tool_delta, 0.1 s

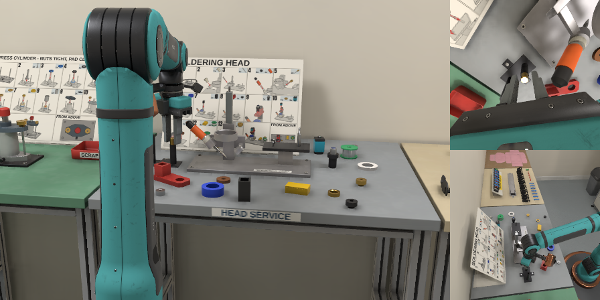R -145 392 1434, 0 100 0, 76 0 -65, 28. Camera 468, 0 28 96, 100 0 0

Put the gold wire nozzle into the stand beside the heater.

R500500500500500500472
